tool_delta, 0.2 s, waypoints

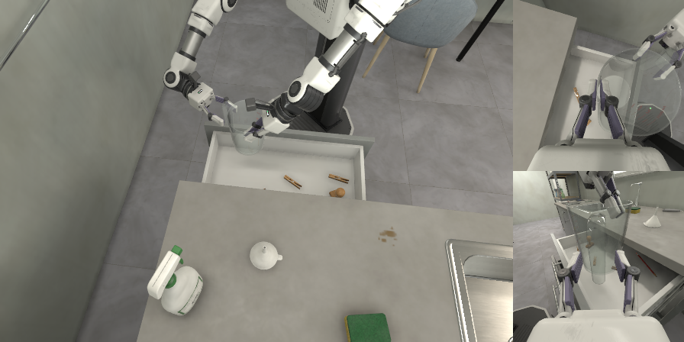R -92 794 641, 79 7 -61, -61 2 -79, 54. L -17 748 527, -62 78 0, -9 -7 99, 5. Camera 1159, 0 88 48, 100 0 0

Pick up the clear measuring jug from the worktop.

R501501499500500500462 L500499500500501499495
